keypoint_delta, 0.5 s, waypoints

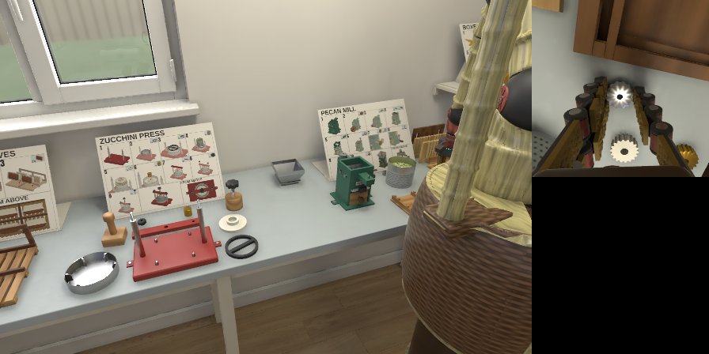R 669 663 1121, 0 100 1, 54 1 -84, 27. Base. Camera 690, -2 48 88, 100 4 0

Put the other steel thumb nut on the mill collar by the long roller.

R487397494495499481503499518 B500500500
